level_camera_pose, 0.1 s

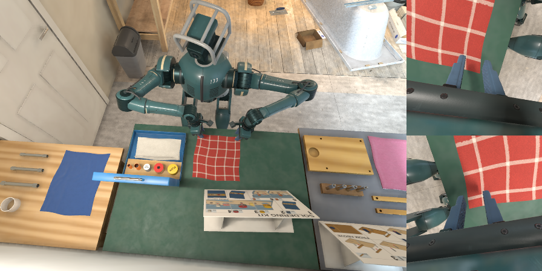R -21 1013 524, 25 97 -2, -10 0 -100, 30. L 176 1013 506, -26 97 2, 10 1 100, 30. Base. Camera 1899, -1 89 45, 100 1 0
R495753381525597498490500400030 L544753376474597502510501600030 B500500500

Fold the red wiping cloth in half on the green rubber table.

R495758382525597498490500400030 L544758378474597502510501600030
